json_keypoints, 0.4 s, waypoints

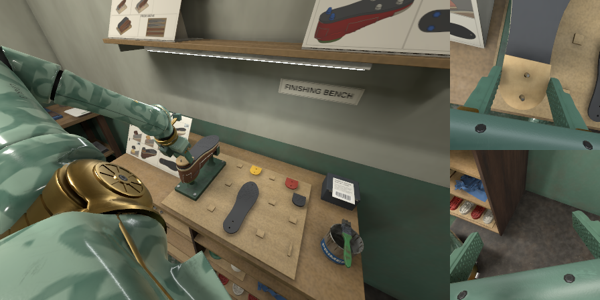R 310 -425 66, 60 53 -61, 77 -60 24, 110. L 287 546 210, 35 15 -93, 39 -92 0, 56. Base. Head 52 37. Camera 110 68 615, 49 62 -61, 78 -62 0
{"right": {"points": [238.5, -488.1, 138.9, 260.1, -386.3, 50.6, 359.9, -463.7, 81.5]}, "left": {"points": [245.0, 528.3, 321.1, 301.4, 510.8, 209.9, 271.6, 580.9, 209.8]}, "base": [0.0, 0.0, 0.000], "head": [0.900, 0.653]}

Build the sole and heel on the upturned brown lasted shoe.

{"right": {"points": [238.6, -488.1, 138.7, 260.3, -386.3, 50.5, 360.0, -463.8, 81.4]}, "left": {"points": [246.1, 527.7, 317.0, 299.1, 516.7, 205.3, 274.4, 574.9, 205.8]}, "base": [0.0, -0.1, 0.000]}
